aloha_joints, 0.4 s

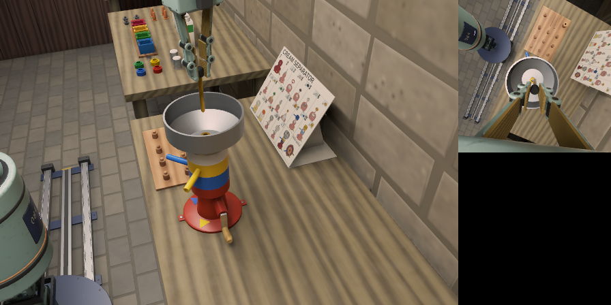R joints 4 16 108 1 56 -113, 663 -42 489, 0 2 -100, 95 31 0, 21. Torso joints 161. Camera 487 -977 974, 20 76 -62, 96 -28 -4
[0.075, 0.277, 1.886, 0.022, 0.984, -1.977, 0.12, 0.161]

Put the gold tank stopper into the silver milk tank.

[0.090, 0.317, 1.950, -0.004, 0.878, -1.978, 0.09, 0.161]
